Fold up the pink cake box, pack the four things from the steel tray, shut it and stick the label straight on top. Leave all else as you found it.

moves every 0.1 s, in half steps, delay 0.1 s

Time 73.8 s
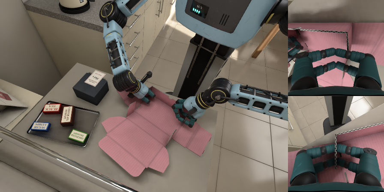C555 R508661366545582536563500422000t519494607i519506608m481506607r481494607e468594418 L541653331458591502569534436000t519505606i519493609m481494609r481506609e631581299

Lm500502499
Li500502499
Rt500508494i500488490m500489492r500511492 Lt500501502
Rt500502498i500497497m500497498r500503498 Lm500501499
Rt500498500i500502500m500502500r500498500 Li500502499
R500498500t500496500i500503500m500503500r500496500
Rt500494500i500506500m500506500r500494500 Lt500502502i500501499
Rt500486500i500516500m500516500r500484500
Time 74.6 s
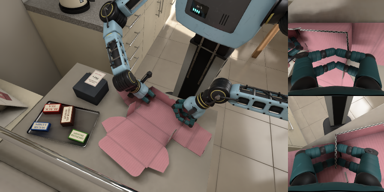C555 R508661366545582536563500422001t519491608i519509608m481508608r481491608e468594418 L541653331458591502569533436000t519505606i519493609m481493609r481506609e631581299

Rt500487501i500514501r500486501
R502498502m500510501r500491501
Ri500503500
Ri500501500
Lr500498499
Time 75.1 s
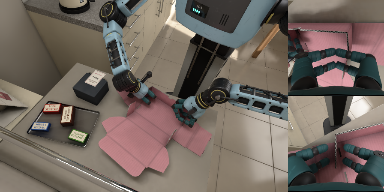C555 R508661366545582536563500422030t519477609i519523609m481523609r481477609e468594418 L541653331458591502569533436000t519506606i519493609m481493609r481506609e631581299

hold
R495498493498496500500
R479496471492490498500
R461494449488482498500 Lr500498498
R450494433484478497500
R447494428484474497500
R447492428482474497500
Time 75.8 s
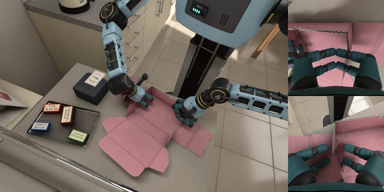C555 R503660359543583535569495428030t519477609i519523609m481523609r481477609e469592413 L541653331458591502569533436000t519506606i519493609m481493609r481506609e631581299

R447492428482474497500e520474431
R447492428482474497500
R452494435484478499500
R468494457488484500500
hold
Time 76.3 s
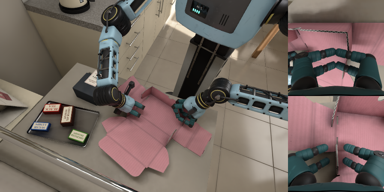C555 R491659344540585533581484443030t519477609i519523609m481523609r481477609e474588398 L541653331458591502569533436000t519506606i519493609m481493609r481506609e631581299

Lt500502502r500499499
R500500502500500502500 Li500501499
hold
hold
R502498500502502502500t500505500i500495500m500495500r500505500
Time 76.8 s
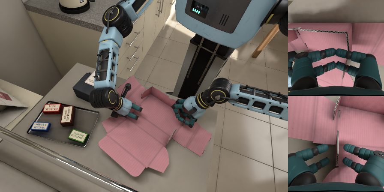C555 R489658341539586532583483446030t519477609i519523609m481523609r481477609e475587396 L541653331458591502569533436000t519506606i519493608m481493609r481507609e631581299

R504498501503502505500
R506498501505504507500t500505500i500495500m500495500r500505500
R506500501505504507500t500505500i500495500m500495500r500505500 Lt500501502
Rt500505500i500495500m500495500r500505500
Rt500505500i500495500m500495500r500505500
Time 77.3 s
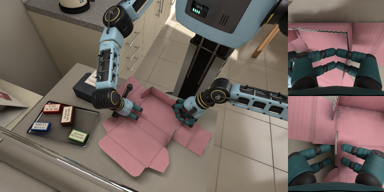C555 R490658341537587534582487444019t519483609i519518609m481518609r481483609e476587395 L541653331458591502569533436000t519506606i519493608m481493609r481507609e631581299

Rt500505500i500495500m500495500r500505500 Lr500498498
Rt500505500i500495500m500495500r500505500
Rt500505500i500495500m500495500r500505500
R502498502t500505500i500495500m500495500r500505500 Lr500498499
Rt500505500i500495500m500495500r500505500 Lm500501499
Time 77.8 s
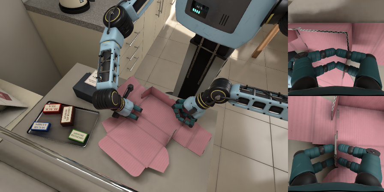C555 R490659341536587534582488444004t519490609i519510609m481511609r481490609e476587395 L541653331458591502569534436000t518506606i519493608m481493609r481507609e631581299

Rt500500501i500500499m500495500r500500499
Rt500504496i500493494m500493495r500507494
R502500502498500502500t500509491i500485486m500487487r500514486
R503498507488500510500t500513487i500481481m500483481r500519481 L502508502
R506496511476500518500t500511490i500483484m500484483r500518483
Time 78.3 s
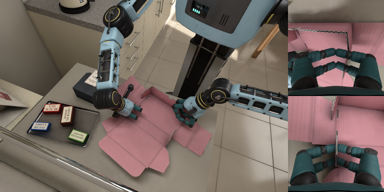C555 R490659341536587533582488444000t519494608i519507607m481506608r481493608e476587395 L541653330458591502569534436000t518506606i519493608m481493609r481506609e631581299

R509494516469500524500m500484484r500517484
R511494518464500528500i500484486
R513494517464500528500
R513496517464500528500
R513498515464500528500
